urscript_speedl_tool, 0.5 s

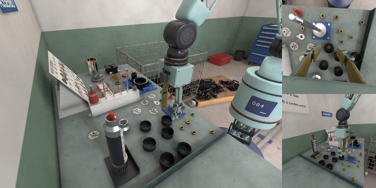R 135 421 499, 1 100 1, 44 0 -90, 74. Base. Camera 508, 0 55 83, 100 1 0

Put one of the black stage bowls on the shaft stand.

speedl(in_tool([-0.001, 0.000, 0.027, 0.00, -0.01, 0.00]), a=5)
rq_move(147)
set_base([0.000, 0.000, 0.000])
